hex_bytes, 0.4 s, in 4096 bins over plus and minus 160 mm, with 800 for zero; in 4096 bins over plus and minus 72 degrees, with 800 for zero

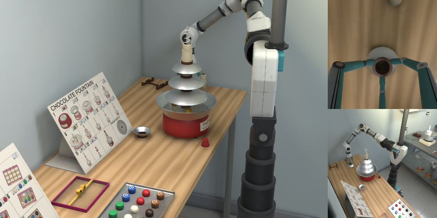R 123 1032 2486, 0 100 0, 67 0 -75, 45, tips 0 -29 198, 25 15 199, -25 14 199. Base. Camera 1078, 0 42 91, 100 0 0

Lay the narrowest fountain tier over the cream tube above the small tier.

74E8B24A68027FE750D39800800800800800800800800800800800800
